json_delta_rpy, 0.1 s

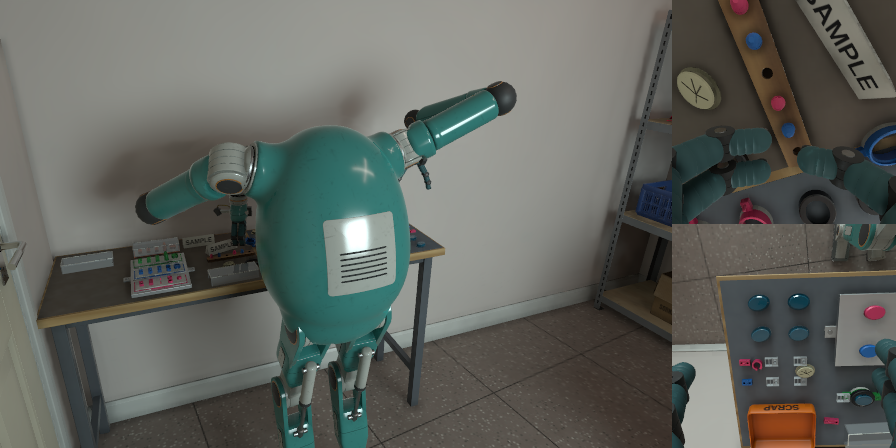R 251 -422 221, 0 -1 -100, 0 100 -1, 126, tips 0 -75 146, 12 74 147, -12 74 147. L 387 155 50, 1 0 -100, 92 -39 1, 16, tips 0 17 129, 12 -16 131, -12 -16 131. Base. Camera -1089 453 722, 85 -37 -38, -40 -92 1

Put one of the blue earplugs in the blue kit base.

{"left": {"position": {"x": 0.3, "y": -1.3, "z": -5.8}, "rotation": {"roll": 0.0, "pitch": 0.0, "yaw": 0.5}}}
